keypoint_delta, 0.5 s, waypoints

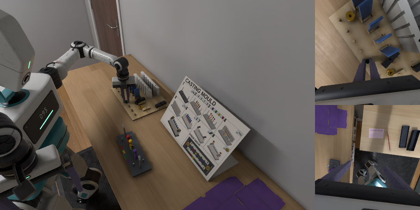R -268 509 206, 0 100 0, -85 0 -52, 128. L -193 791 926, 0 100 0, 99 0 11, 14. Base. Camera 822, 0 67 75, 100 0 0

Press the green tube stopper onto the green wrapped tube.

R500500501500500499500500499 L501480497486500500512500503 B500500500
